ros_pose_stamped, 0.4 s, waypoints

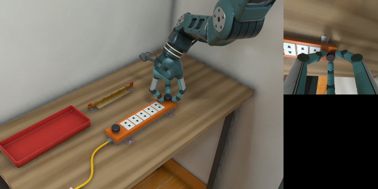R 406 -113 48, -3 -11 -99, -26 -96 11, 31, tips 0 -24 153, 20 12 152, -21 12 153. Base. Camera -174 577 733, 57 -56 -61, -67 -74 5
pose: {position: {x: 0.4062, y: -0.1127, z: 0.0484}, orientation: {x: 0.989, y: -0.134, z: -0.008, w: 0.055}}
gripper: {position: 0.0310}
thumb: {thumb_x: 0.0000, thumb_y: -0.0242, thumb_z: 0.1528}
index: {index_x: 0.0201, index_y: 0.0116, index_z: 0.1522}
middle: {middle_x: -0.0208, middle_y: 0.0120, middle_z: 0.1528}
base: {forward: 0.0000, left: 0.0000, turn_left: 0.000}

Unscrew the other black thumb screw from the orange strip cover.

pose: {position: {x: 0.4054, y: -0.1125, z: 0.0472}, orientation: {x: 0.824, y: -0.564, z: -0.030, w: 0.048}}
index: {index_x: 0.0203, index_y: 0.0116, index_z: 0.1522}
middle: {middle_x: -0.0198, middle_y: 0.0118, middle_z: 0.1520}
base: {forward: 0.0001, left: 0.0000, turn_left: 0.000}
